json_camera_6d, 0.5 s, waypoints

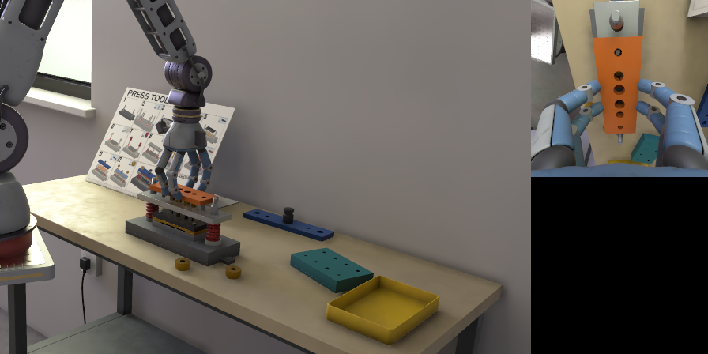R -178 26 1377, -7 97 25, 62 -15 77, 49, tips 19 -33 146, 18 32 146, -18 32 146, -18 -33 146. Camera 1308, 8 -97 -25
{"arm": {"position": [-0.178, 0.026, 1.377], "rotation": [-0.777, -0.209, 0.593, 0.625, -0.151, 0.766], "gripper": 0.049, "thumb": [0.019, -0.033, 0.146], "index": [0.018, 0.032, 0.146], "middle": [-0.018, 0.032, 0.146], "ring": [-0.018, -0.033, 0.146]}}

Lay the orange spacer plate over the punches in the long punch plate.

{"arm": {"position": [-0.179, 0.042, 1.382], "rotation": [-0.777, -0.209, 0.593, 0.625, -0.151, 0.766], "gripper": 0.035, "thumb": [0.019, -0.002, 0.134], "index": [0.018, -0.012, 0.126], "middle": [-0.018, -0.011, 0.126], "ring": [-0.018, 0.011, 0.127]}}
